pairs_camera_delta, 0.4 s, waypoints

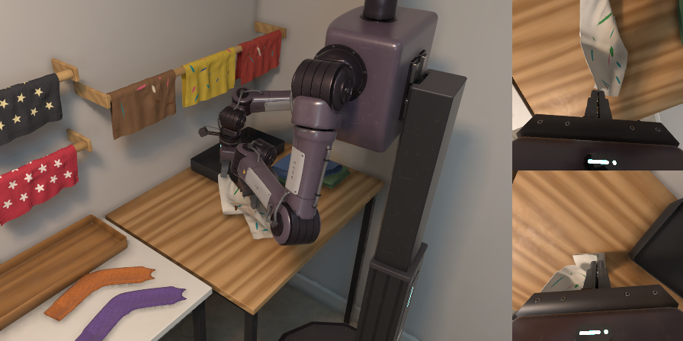R -108 8 1616, -17 82 55, -6 -57 82, 2. L -3 103 1475, -9 72 69, 90 -23 36, 2. Base. Camera 1822, 3 -84 -54

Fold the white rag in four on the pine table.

R: position x=-3 y=-30 z=-11 rotation rx=+0.4 ry=+9.2 rz=+10.2 grip=-2 | L: position x=+11 y=-27 z=-14 rotation rx=+2.7 ry=-5.4 rz=-0.3 grip=-2 | base forward=+0 left=+0 turn_left=+0.0
